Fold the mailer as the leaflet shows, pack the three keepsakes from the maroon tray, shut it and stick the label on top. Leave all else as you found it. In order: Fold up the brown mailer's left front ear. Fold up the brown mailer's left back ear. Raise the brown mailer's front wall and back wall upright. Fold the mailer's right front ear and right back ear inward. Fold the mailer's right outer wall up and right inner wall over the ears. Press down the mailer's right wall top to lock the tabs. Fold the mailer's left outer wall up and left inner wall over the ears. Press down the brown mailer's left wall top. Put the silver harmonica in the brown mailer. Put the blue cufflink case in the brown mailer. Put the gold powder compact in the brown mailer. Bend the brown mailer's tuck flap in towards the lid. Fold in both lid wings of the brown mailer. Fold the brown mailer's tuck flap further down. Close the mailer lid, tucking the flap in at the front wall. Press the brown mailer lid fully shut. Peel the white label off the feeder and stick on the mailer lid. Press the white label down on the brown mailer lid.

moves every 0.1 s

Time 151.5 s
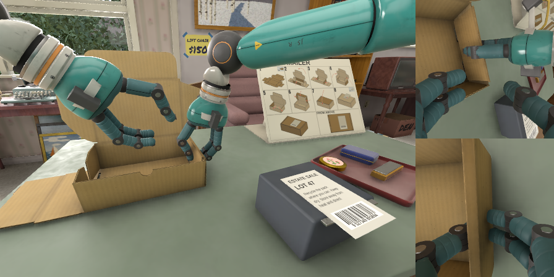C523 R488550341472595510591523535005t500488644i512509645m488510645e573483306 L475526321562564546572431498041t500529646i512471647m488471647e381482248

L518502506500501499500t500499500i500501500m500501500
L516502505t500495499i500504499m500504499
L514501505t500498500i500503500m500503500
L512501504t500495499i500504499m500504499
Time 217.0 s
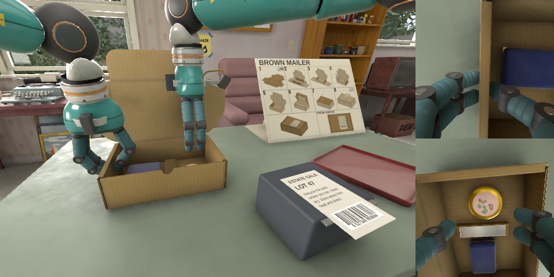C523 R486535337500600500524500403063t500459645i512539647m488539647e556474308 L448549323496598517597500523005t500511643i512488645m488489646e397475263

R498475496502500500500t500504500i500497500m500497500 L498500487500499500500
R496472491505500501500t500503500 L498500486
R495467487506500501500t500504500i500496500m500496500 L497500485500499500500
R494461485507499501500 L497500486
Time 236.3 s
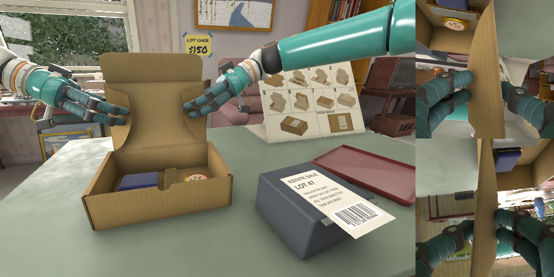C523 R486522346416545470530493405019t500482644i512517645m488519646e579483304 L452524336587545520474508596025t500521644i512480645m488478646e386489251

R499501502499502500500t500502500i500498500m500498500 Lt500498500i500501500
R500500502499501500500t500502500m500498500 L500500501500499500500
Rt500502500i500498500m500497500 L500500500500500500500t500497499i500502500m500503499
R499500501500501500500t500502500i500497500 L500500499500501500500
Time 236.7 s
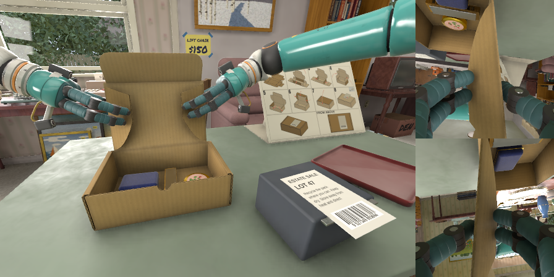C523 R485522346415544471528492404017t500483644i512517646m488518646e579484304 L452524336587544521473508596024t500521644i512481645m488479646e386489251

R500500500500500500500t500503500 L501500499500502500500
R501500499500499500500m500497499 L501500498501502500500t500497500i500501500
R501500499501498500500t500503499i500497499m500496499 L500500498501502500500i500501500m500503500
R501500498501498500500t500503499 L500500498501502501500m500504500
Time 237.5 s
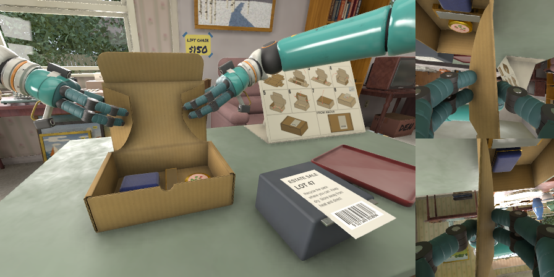C523 R486522346416545469532494405013t500485644i512515646m488516646e579483304 L452524334588545516479506598020t500519645i512483645m488480646e387489252

R501500498501497500500t500498500i500502500m500502500 L497499498501505501500t500502500i500497500m500498500
R502499499501496500500t500501500i500500499m500500499 L497499498501506501500t500499500i500499500m500500499
R503499499501495499500t500501500i500501500m500500499 L497499498501507502500t500500499i500499500m500500499
R504499500502494499500t500499499i500502500m500501500 L497499498501507502500t500501500i500497500m500499500
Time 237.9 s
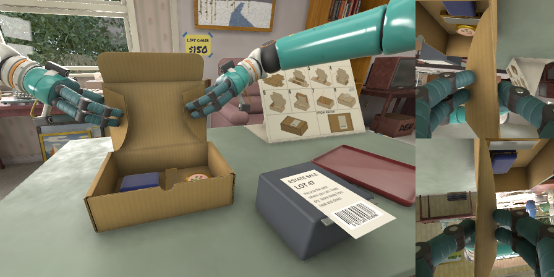C523 R487522345419546464538495408018t500482645i512517646m488518646e577483305 L451524333588547508489504599026t500522645i512482646m488477646e389488254

R504499500502493499500t500491499i500510500m500509500 L494499498501507503500t500509500i500491501m500492500
R504500500502493499500t500495499i500506500m500505500 L492499497502507504500t500510500i500491501m500492500
R505499501502493499500t500489500i500510500m500512500 L489498497502507504500i500493501m500493500
R508499502503493498500t500493501i500506501m500510500 L486498496502506505500t500500501i500498500m500497500
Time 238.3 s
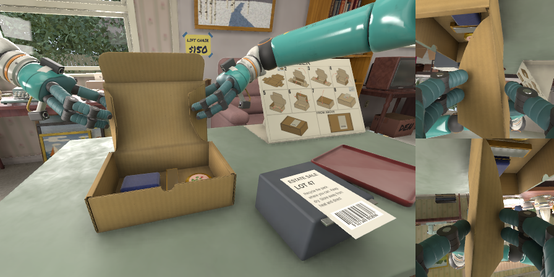C523 R489521345423548457547498412034t500474644i512525646m488527646e572482306 L447523332586551500499501600044t500531645i512473647m488469647e392486257

R511498503504493497500t500495501m500509500 L481496496502503505500t500497500m500499500
R514498504504494497500t500501500i500500501 L476494495502499504500t500498500i500501500m500501500
R518496506504497497500t500503500i500497500m500497500 L469490494502497503500t500497500m500504500
R523493509504501498500t500506499i500495499m500492500 L465486493501496503500m500505500
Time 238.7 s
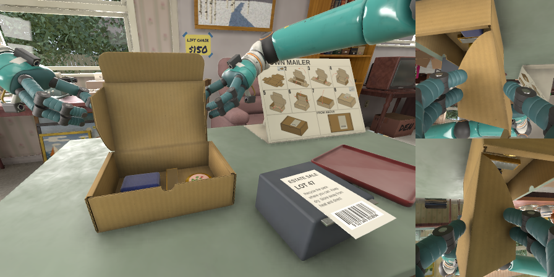C523 R494521346429553454554500416044t500471645i512528647m488535646e571480307 L439521330583556500501498600042t500529645i512473646m488468647e387482254

R529489511503503498500t500505499i500495499m500492500 L467485493501496503500m500505500
R534487512503504498500t500506499i500495499m500492499 L473487494501497502500t500496499i500503499m500502499
R532485512502504498500t500498501i500502500m500497500 L484492497500498501500t500500499i500501500m500502500
R526487510501503499500 L495497499t500501500m500501500
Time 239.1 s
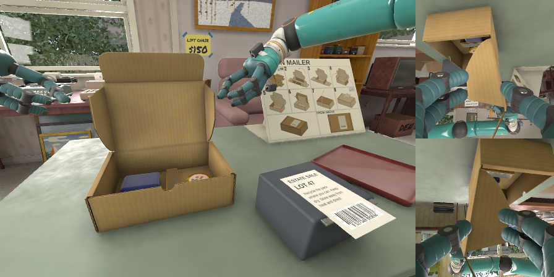C523 R508516351428558461550503414031t500477644i512523646m488526646e579475305 L425515327581559506495497600035t500526645i512475646m488473646e381478249

R516492506501502499500i500503501
Li500499500
hold
hold
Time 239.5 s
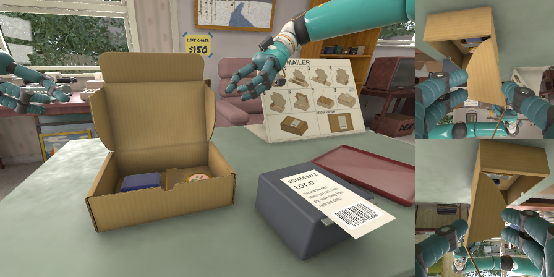C523 R513513353428559463548503412036t500473645i512526647m488526646e581474305 L425515327581559506495497600037t500527645i512474646m488474646e381478249

hold
Lt500502500i500498500m500497500
Lt500511500i500489500m500489500
Lt500519500i500482500m500482500
Lt500523500i500475500m500478501
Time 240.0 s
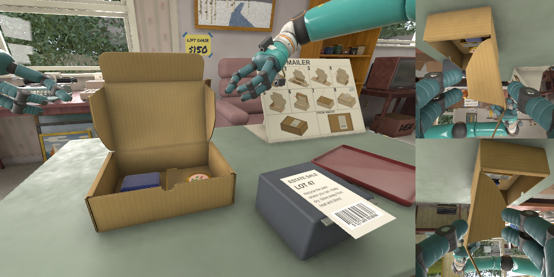C523 R513513353428559463548503412036t500473645i512526647m488526646e581474305 L425515327581559506495497600049t500534646i512468647m488468646e381478249

Lt500523500i500475500m500475500
Lt500527500i500473500m500472500
Lt500525498i500473496m500472496
Lt500525492i500473491m500473491
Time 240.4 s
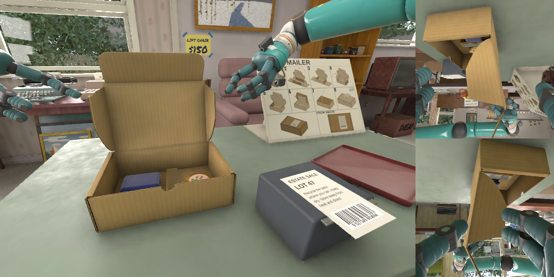C523 R513513353428559463548503412036t500473645i512526647m488526646e581474305 L425515327581559506495497600122t500570646i512431647m488431647e381478249

Lt500524487i500477489m500478489
Lt500524483i500477486m500476486
Lt500517487i500482488m500481488
hold
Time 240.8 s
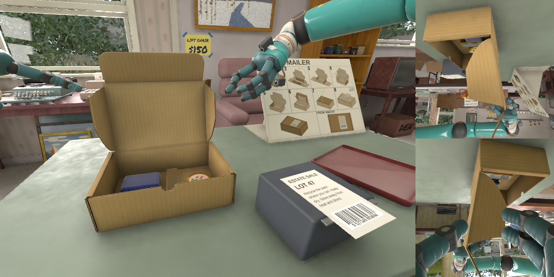C523 R513513353428559463548503412036t500473645i512526647m488526646e581474305 L425515327581559506495497600126t500595632i512405634m488405634e381478249

Rt500499500i500501500m500501500 Lt500504496
R501492498502502497500 L501506496500498500500t500502498m500499499
R503480494504506492500 L503514489499496500500i500499499
R503469490506509488500t500499500i500501500m500501500 L506521481499494500500
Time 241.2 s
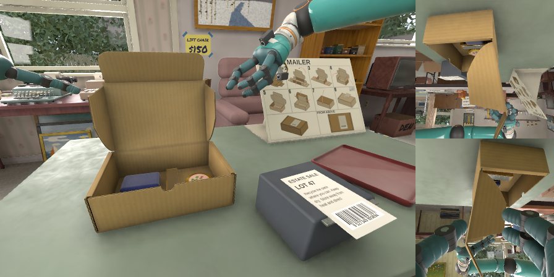C523 R514509352430564468544503410037t500472645i512527647m488527646e586469303 L426518325580559508492498600126t500602626i512399629m488398629e379479245

R501463488508511486500 L508527476499493499500t500500501i500499500m500501500
R495461488511512483500t500498500i500502500m500502500 L510532473499492499500i500499500
R487461488512511481500t500499500i500501500m500501500e504455491 L511534474499492499500i500501500m500501500
R476465488513509480500t500498500i500502500m500502500 L514533479499493499500t500498501i500502501m500501500
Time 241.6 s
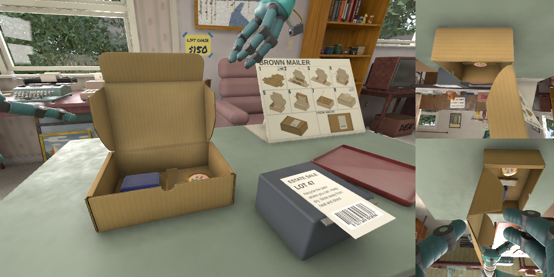C523 R512493347445583490530509405040t500471645i512528647m488528646e594452298 L430532314579558516480499598126t500602627i512398629m488401631e371484232

R466472488514508479500t500499500i500501500m500501500 L518533486499494498500t500494504i500505503m500503503
R458481489514506479500t500499500i500502500m500501500 L523532494499496497500t500499500i500501500m500501500
R452487490514505479500t500499500i500501500m500501500 L526529501500499497500t500495504i500504504m500506504
R451494490513505481500 L526524505501500497500t500497503i500504502m500503501
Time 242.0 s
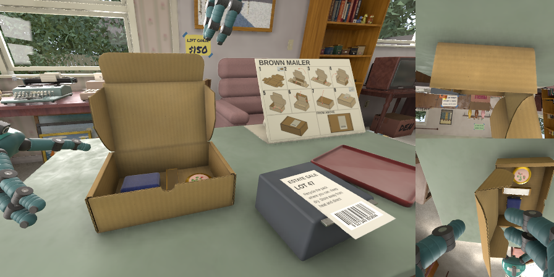C523 R498485343470595512525520405042t500470645i512529647m488529646e577437301 L439544311580556521474501597126t500598628i512402631m488403632e372493230

R455499490511505483500 L522519505501500498500t500496503i500504503m500501501
R461501491509504486500 L518513505501500499500t500493505i500507504m500504503
R466502493508503488500 L514509504t500499501i500500499m500500499
R478502495506502492500 L511506503t500498501i500501500m500503501e504502507
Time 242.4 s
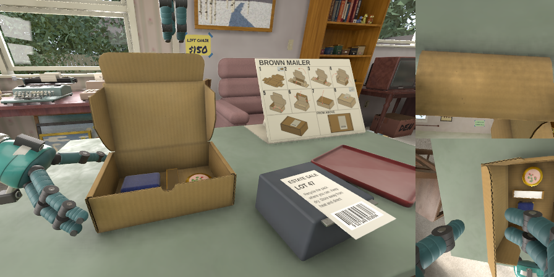C523 R478484339497595530525530408043t500469645i512530647m488530646e551432301 L449552313582553521474501597126t500592634i512408635m488408635e376498233

R491501497 L509503503t500499501i500501500e503500506
L509502502t500497502i500503502m500503502e503501504
L508502502t500491506i500508505m500507505e503502503
L505502501t500498502i500505503m500504503e502502502
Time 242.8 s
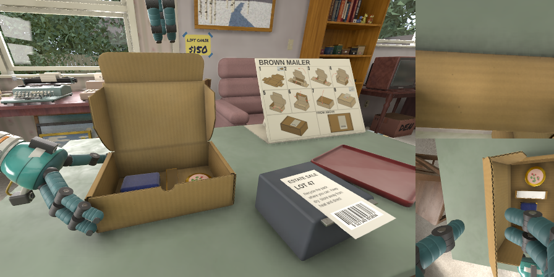C523 R476484338500595533525532408043t500469645i512530647m488530646e548431301 L452553314582553521475501597126t500589636i512410636m488410636e378499235

Lt500499501i500503502m500499499e501500501
Li500502501m500502501
hold
Lt500498501i500502501m500504502
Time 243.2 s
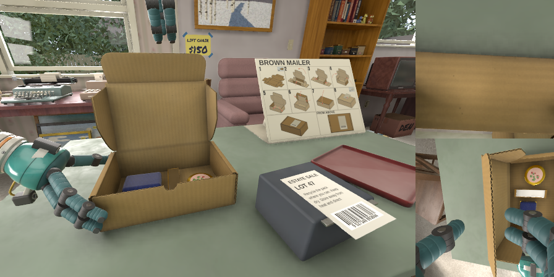C523 R476485338500595532525531408043t500469645i512530647m488530646e548431301 L453553314582553521474501597126t500588637i512414639m488412637e378499236

Li500502501m500503502
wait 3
R500504502t500503500i500497500m500497500
R501508503t500506499i500495499m500496500
R502511503t500503500i500496500m500497500
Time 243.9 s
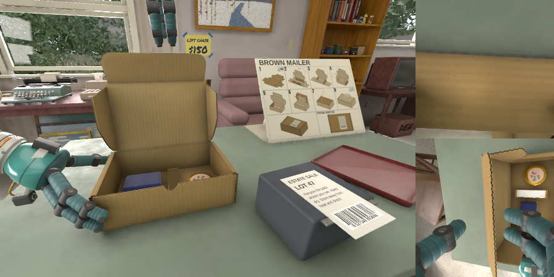C523 R476486339500595532525531408039t500472645i512527647m488528646e548432301 L453553314582553521474501597126t500587637i512416639m488413638e378499236

R502512503t500505500i500495500m500496500 Lt500498502i500501501
R501511504i500495500m500496500 Lm500503502
R500509504t500504500i500495500m500496500 Lt500497502i500502501
R499509503t500504500i500496500m500496500 Lt500496503i500503502m500504503
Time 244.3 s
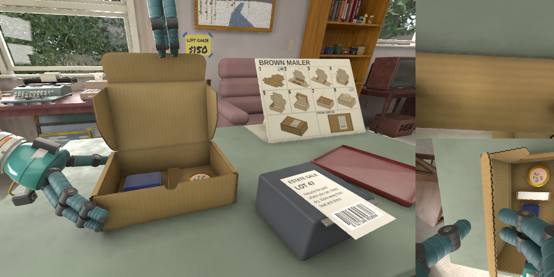C523 R476491341500595532525531408029t500477645i512522647m488523646e548434302 L453553314582553521474501597126t500587638i512417640m488413638e378499236

R499509502t500504500i500495500m500496500 L500501500499500499500
R500508503t500504500m500496500e498500500 Lt500495503m500505503
R500508503t500502500i500498500m500499500 L500501500500500500500t500493504i500504503m500507504
R499506502t500508497i500493498m500494498 L500500500t500492504i500505503m500508504
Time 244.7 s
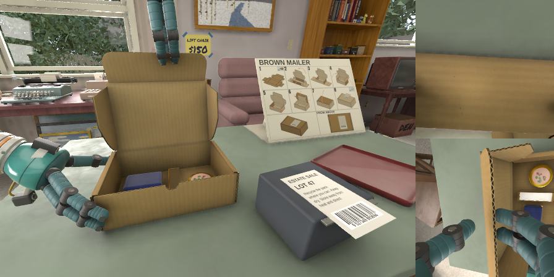C523 R476494342500595532525531408020t500481645i512518647m488519646e548435302 L452553314582553521474501597126t500586639i512418641m488413639e378499236

R499506501t500515494i500488495m500489496 Lt500491504i500507503m500509504
R499503501t500522490i500482493m500482494 Lt500490505i500508504m500509505
Rt500523487i500480491m500481492 Lt500490505i500508504
Rt500518490 Lt500489505i500509504m500509505
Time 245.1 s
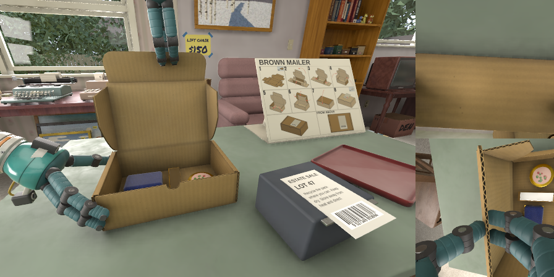C523 R476496342500595532525531408000t500494640i512508643m488509643e547436303 L452553314582553521474501597126t500585639i512418642m488415640e378499235

Rt500519489i500482491m500484493
Lt500488506i500510504m500510505
Ri500481491 Lt500487506i500511504
Rt500519489m500483492
R500500499 Lt500485507i500513505m500511505
R501504496505500501500
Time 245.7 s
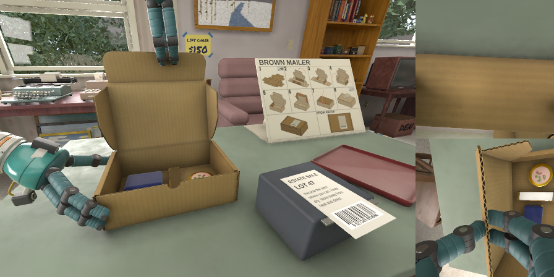C523 R476496342500595532525531408000t500494641i512508644m488508643e547436303 L452553314582553521474501597126t500584640i512419642m488416640e378499235

R502510493511500502500 Lt500483507i500514505m500513505
R502514494517500504500
R501516497521500505500 Lt500482508i500516506
R500518502523500506500
